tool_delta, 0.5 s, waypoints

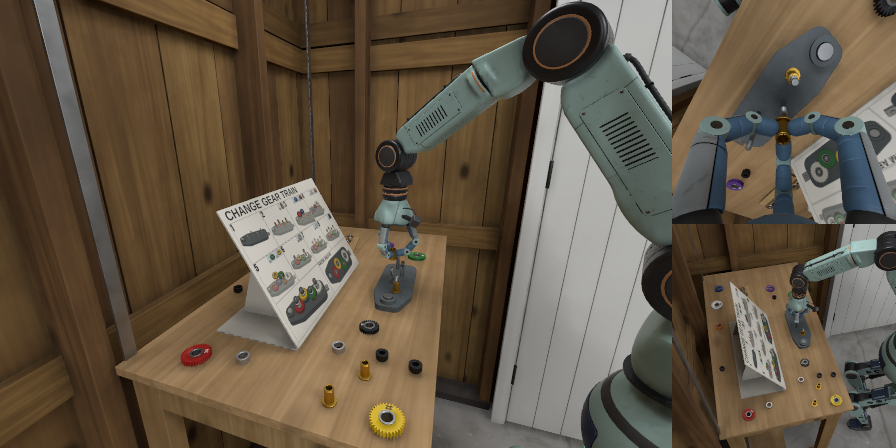R 139 312 745, 0 100 0, -99 0 16, 11, tips 0 -15 132, 12 6 133, -12 6 132. Base. Camera 404, -1 29 96, 100 2 0

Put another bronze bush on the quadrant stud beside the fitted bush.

R500502523500500500489t500504498i495496496m504498498
